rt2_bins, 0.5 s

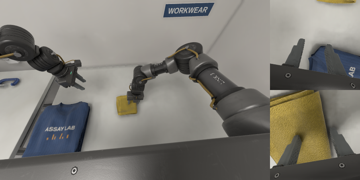R 473 -24 785, -1 14 -99, 2 -99 -14, 58. L 494 261 1011, 14 -26 -96, -99 -1 -14, 41. Base. Head -5 55. Camera 122 -6 1454, 57 -5 -82, -9 -100 0

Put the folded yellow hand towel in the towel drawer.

0 128 133 125 129 128 128 164 128 128 128 128 128 128 160 128 128 128 128 128
